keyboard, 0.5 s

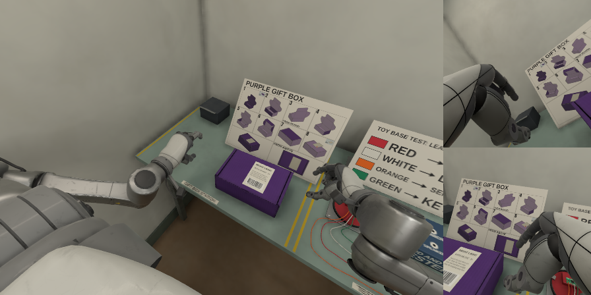R 264 478 325, -36 83 42, 50 -21 84, 35, tips 13 15 134, 16 86 136, 7 47 81, -11 44 71. L -86 486 477, 31 67 67, -31 74 -59, 35, tips 13 -16 134, 16 -86 135, 7 -47 80, -11 -44 71. Base. Head 33 46. Camera 659, 0 72 70, 100 0 0

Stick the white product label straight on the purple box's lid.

R> d4 r1 s1 x1 L> x1
